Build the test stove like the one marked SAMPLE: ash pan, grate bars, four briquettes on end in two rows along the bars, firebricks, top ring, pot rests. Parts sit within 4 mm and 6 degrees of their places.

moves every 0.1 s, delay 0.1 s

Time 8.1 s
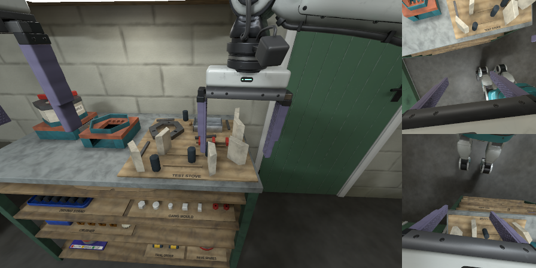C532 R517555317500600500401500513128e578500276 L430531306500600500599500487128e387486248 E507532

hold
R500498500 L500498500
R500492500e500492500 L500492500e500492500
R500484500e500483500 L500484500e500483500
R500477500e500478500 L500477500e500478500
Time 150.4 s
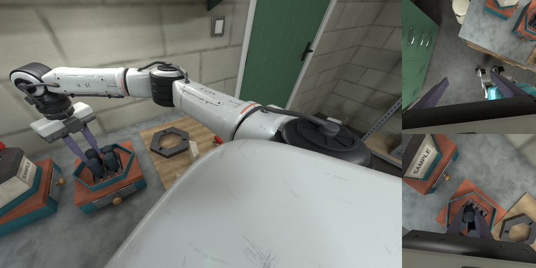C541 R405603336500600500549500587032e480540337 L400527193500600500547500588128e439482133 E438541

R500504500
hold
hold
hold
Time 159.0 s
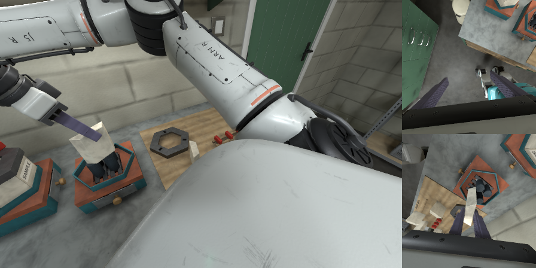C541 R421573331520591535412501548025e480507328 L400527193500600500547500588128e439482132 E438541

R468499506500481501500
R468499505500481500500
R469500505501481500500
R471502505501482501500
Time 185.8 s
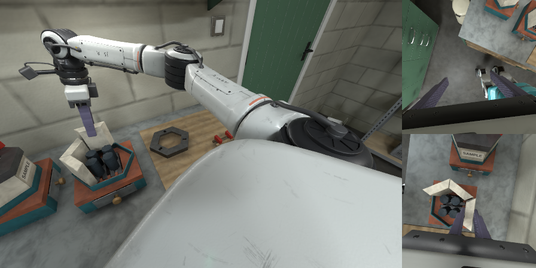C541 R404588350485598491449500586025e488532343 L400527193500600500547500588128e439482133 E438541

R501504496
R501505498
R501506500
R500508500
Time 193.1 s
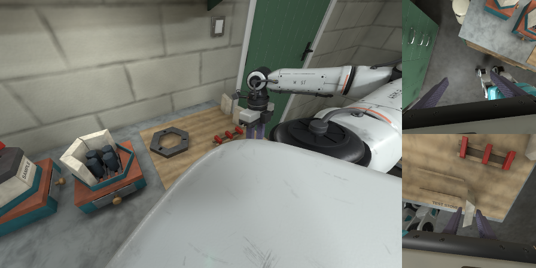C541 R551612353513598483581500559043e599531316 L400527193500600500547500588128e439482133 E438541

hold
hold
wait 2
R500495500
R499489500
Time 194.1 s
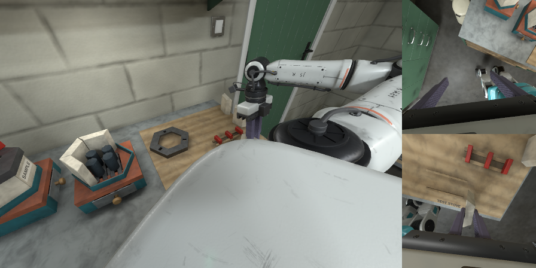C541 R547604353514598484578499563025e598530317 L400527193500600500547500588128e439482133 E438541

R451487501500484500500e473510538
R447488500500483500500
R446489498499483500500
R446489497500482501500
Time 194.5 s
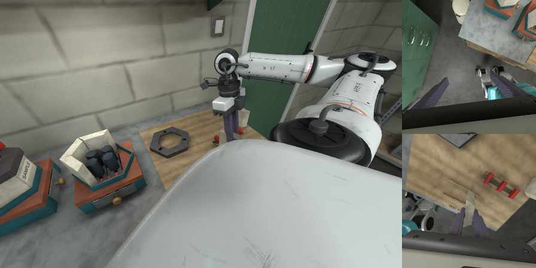C541 R525598353518598488560499580025e586533333 L400527193500600500547500588128e439482132 E438541

R446489495500482501500
R447489493500482500500
R447488491500482500500
R447488489500482501500
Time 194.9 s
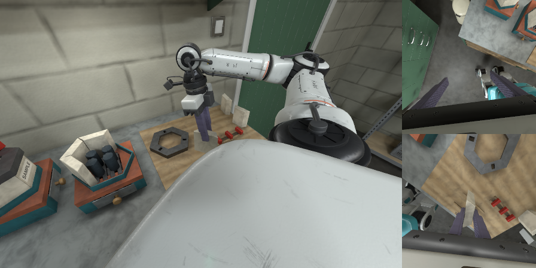C541 R499593350521598493532499595025e559539351 L400527193500600500547500588128e439482132 E438541

R448489488500482501500e444504516
R448489486500482501500e444499511
R449488484500482500500e444492506 Le499500500
R449488482500482500500e446485501 Le499500501
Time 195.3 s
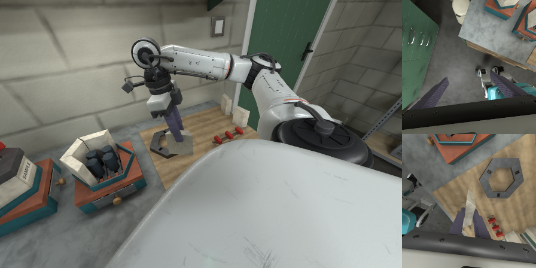C541 R479589345522598498508500600025e540540356 L400527193500600500547500588128e439482132 E438541

R449489481500482501500e450479497
R450489479500482501500e452473492
R451491478500482501500e453470487
R452493476500482501500e453471482
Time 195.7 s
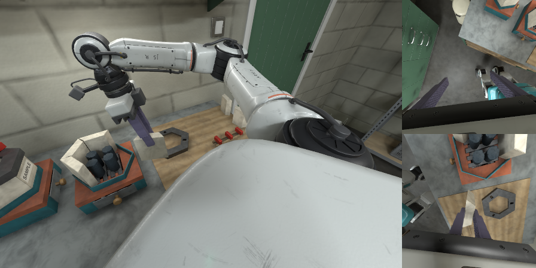C541 R454585336521598505477500597025e511528353 L400527193500600500547500588128e439482132 E438541

R452496475500482500500e455473478
R454500474500483500500e456483476
R460505476500486501500e461495478
R467509480500490501500e470502482
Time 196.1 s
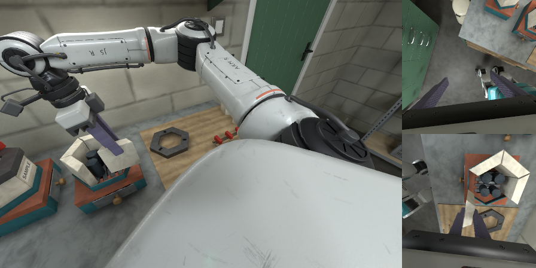C541 R436584326520597510456500590025e495520345 L400527193500600500547500588128e439482133 E438541

R476509485499494501500
R482506489
R488502492
R493500495
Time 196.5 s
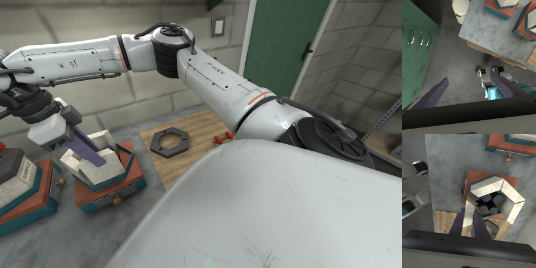C541 R425588319519598511449501586025e483522338 L400527193500600500547500588128e439482132 E438541

R497499498
hold
hold
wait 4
R498499501
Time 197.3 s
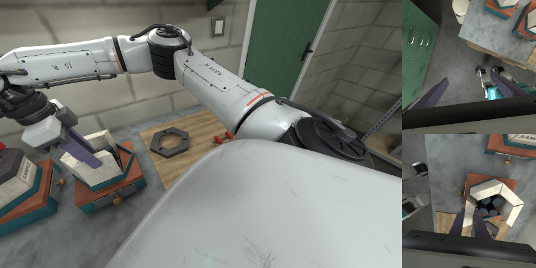C541 R424588319518598511449500586025e483522337 L400527193500600500547500588128e439482132 E438541

R496500503
R497502503
R499503501501499500500
R499505500
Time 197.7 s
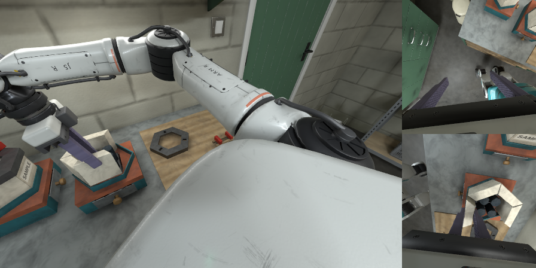C541 R423589320518598511449500586025e482523337 L400527193500600500547500588128e439482132 E438541

R500507500500500500500
R500509500
R501510500
R500509499
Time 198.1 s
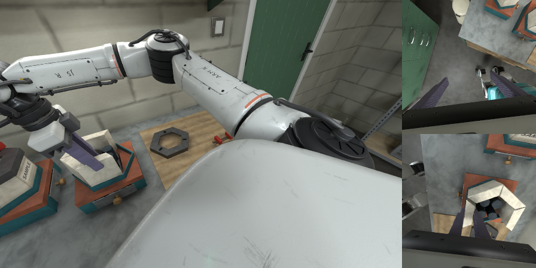C541 R423593320518598511449500586025e482524337 L400527193500600500547500588128e439482132 E438541

R500506499
R500503500
hold
hold
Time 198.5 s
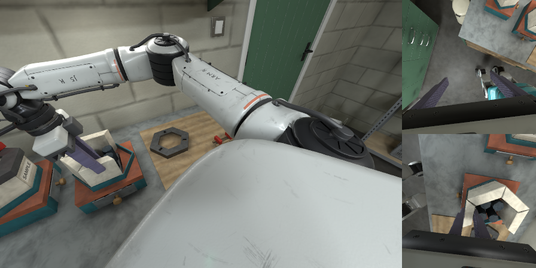C541 R423595320518598511449500586025e482526337 L400527193500600500547500588128e439482132 E438541

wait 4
R501501500500500500510
R501501500500500500508
hold
hold
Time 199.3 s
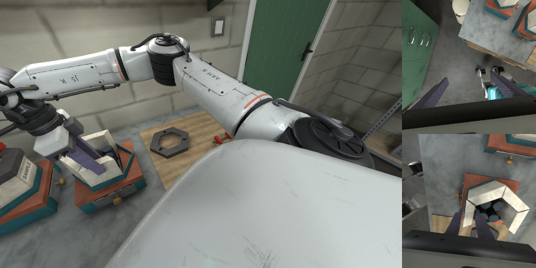C541 R423596320518598511449500586035e482526338 L400527193500600500547500588128e439482132 E438541

R500496500
R500491500
R500483501500501500510
R502475503
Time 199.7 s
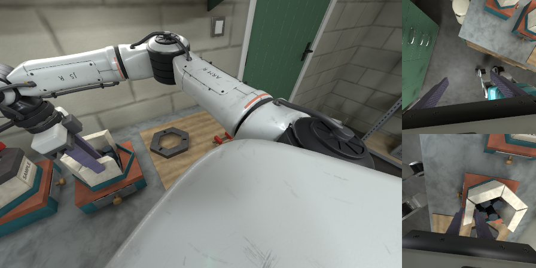C541 R423593320518598511449500586033e482525338 L400527193500600500547500588128e439482132 E438541

R509474509499504502500
R519482520498508503500
R527491530498512504500
R532497537498515505500
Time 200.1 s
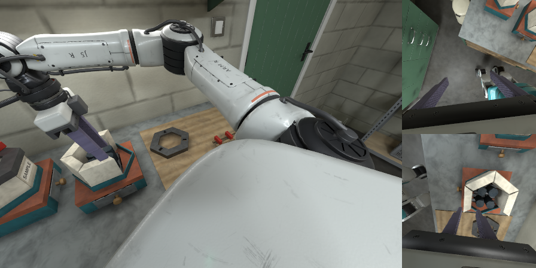C541 R431584328515599507459500591043e493521344 L400527193500600500547500588128e439482132 E438541

R534501539498516506500
R535503540498516506500e554506521
R535504540498516506500e553506516
R534505540499517506500
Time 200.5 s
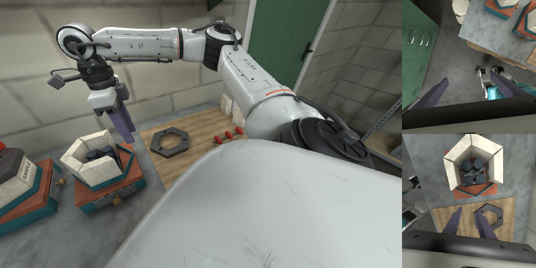C541 R446585346506600501483500599043e516524354 L400527193500600500547500588128e439482132 E438541

R534506541499516506500
R535506541500516506500
R535505541501516507500
R534505541501516507500
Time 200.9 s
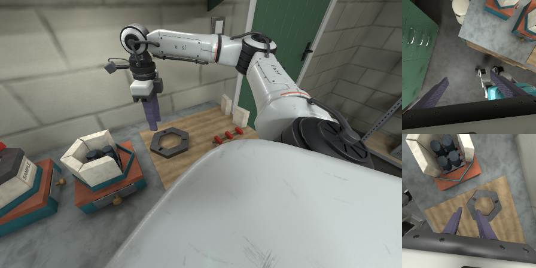C541 R459587362497600500505500600043e533528356 L400528193500600500547500588128e439482132 E438541

R534505542501516506500
R534505542502516506500
R535505542502516506500
R535505542502516506500
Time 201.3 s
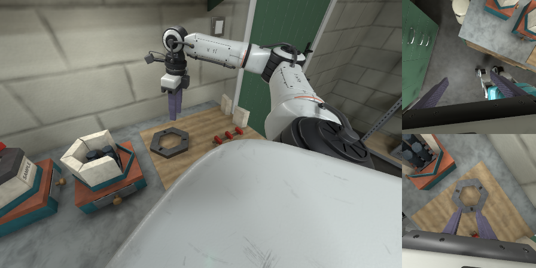C541 R477589382486599505532500595043e555535352 L400528193500600500547500588128e439482132 E438541

R535505543503516506500
R535505543504517506500
R535505543504517506500
R535505543504516505500
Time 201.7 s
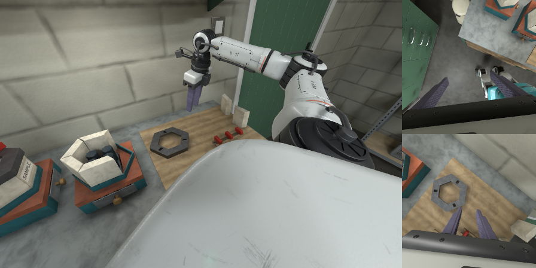C541 R490591399480597513552500585043e564538349 L400528193500600500547500588128e439482132 E438541

R536505543505516505500e514507492
R535505543505516505500e511507492
R536504543505516505500e508505494
R536504544506516504500e505503496
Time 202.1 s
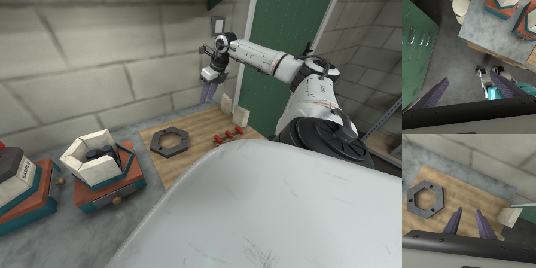C541 R506593418476594524572500570043e571540346 L400527193500600500547500588128e439482133 E438541

R537505544506516504500e503502498
R537505544506516503500e500500499
R536504543506516503500e496499502
R535504541507516503500
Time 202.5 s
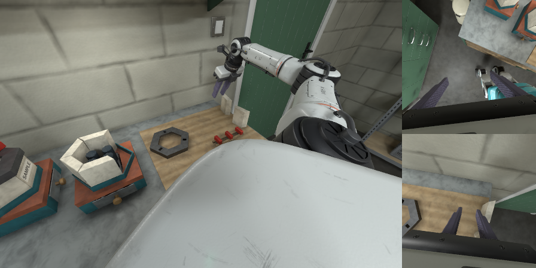C541 R523596437478590537586500550043e571541345 L400527193500600500547500588128e439482132 E438541

R529503535506514502500
R521502525504510501500
R511501515503505500500
R504500506502502500500
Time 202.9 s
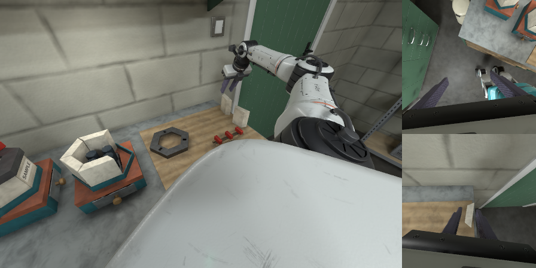C541 R535597450483587546594500534043e568540347 L400527193500600500547500588128e439482132 E438541

hold
hold
hold
hold
hold
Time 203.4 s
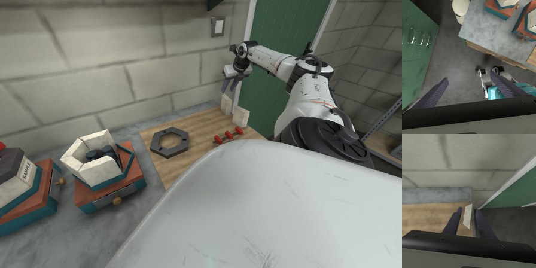C541 R535597451483586548594500533043e568540347 L400527193500600500547500588128e439482133 E438541

hold
R500507500
R499515500499500500500
R499522500
R499526500
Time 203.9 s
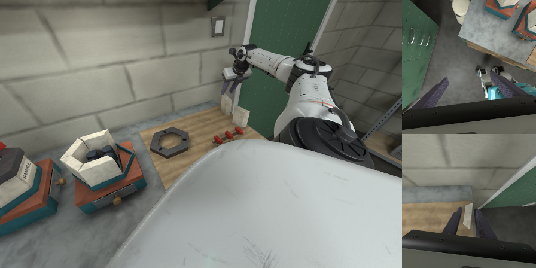C541 R535601451483587547594500533043e568540347 L400527193500600500547500588128e439482133 E438541

R500523500
R500518500
R500512500
R500507500
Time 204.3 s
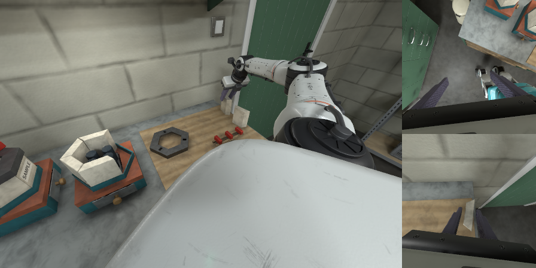C541 R535611451484587547594500533043e566540348 L400527193500600500547500588128e439482132 E438541

hold
hold
R500500500500500500472
hold
hold
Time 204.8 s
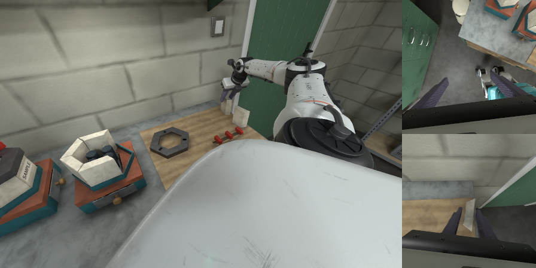C541 R535612451483587547594500533043e566540348 L400527193500600500547500588128e439482133 E438541

hold
hold
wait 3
R500495500
R499489499
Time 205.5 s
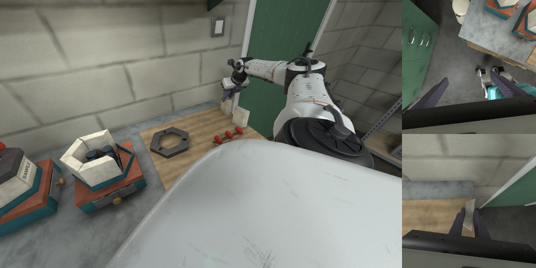C541 R535611451484587547594500533025e566540348 L400527193500600500547500588128e439482132 E438541

R495482496500499500500
R490478492500498500500
R479479483501496501500
R468484474501494501500
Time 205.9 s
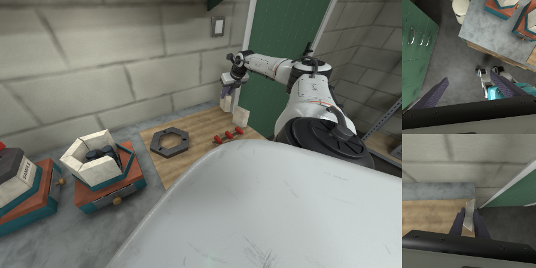C541 R530603447482587546593500536025e570540346 L400527193500600500547500588128e439482132 E438541

R463488468500493500500e512506491
R459491465499492500500e508506494
R458491465500491501500
R458492464500491501500
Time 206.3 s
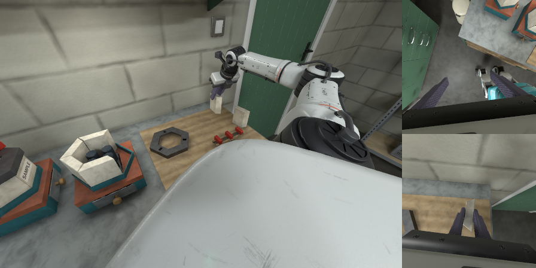C541 R513599433477587544588500547025e574542343 L400527193500600500547500588128e439482132 E438541

R458492464499492500500
R458491465499492500500
R458491464500492500500
R458491464500492501500
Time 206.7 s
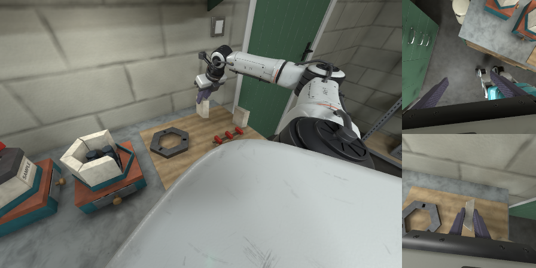C541 R494596417472587541582499557025e573541344 L400527193500600500547500588128e439482132 E438541

R458491464500492501500
R459491465500492500500
R458491465500492500500
R459491465499492500500
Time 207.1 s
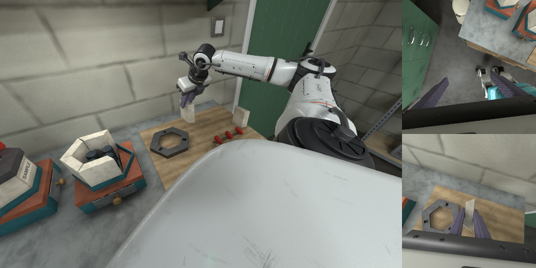C541 R478593403468587538576499565025e569540346 L400527193500600500547500588128e439482132 E438541

R459491465499492500500
R459491464500492501500
R459491464500492501500
R459491465500491500500e471489509 Le500500500
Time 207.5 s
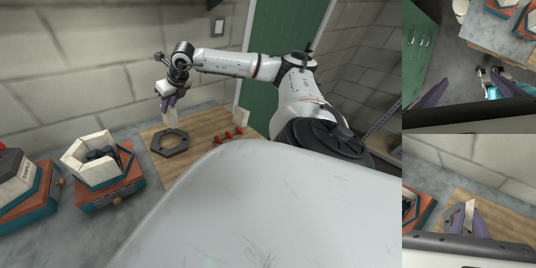C541 R460589388463587533567500574025e559537351 L400527193500600500547500588128e439482132 E438541

R459491465500491500500e468485508
R458489464500492501500e466488507
R459491463500492501500e466489505
R461493465500492500500e463489503
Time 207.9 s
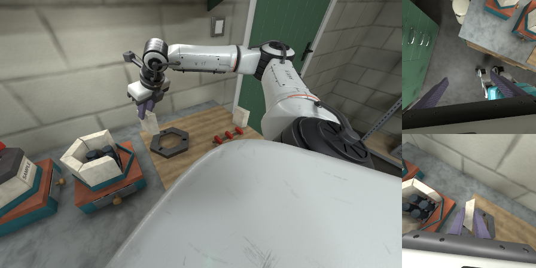C541 R441586372459587528557500582025e545532355 L400527193500600500547500588128e439482132 E438541

R465496469500493500500
R470501473500495501500
R479504478500497501500
R487505481
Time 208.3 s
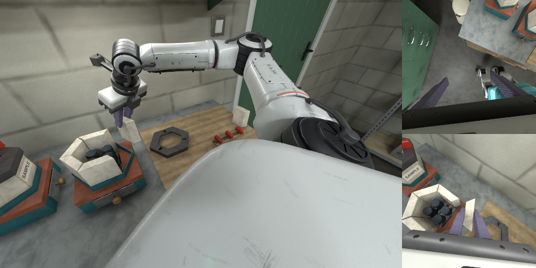C541 R426585359457587524550500587025e531528356 L400527193500600500547500588128e440482133 E438541

R490502483
R491500484
R494499488
R497499492
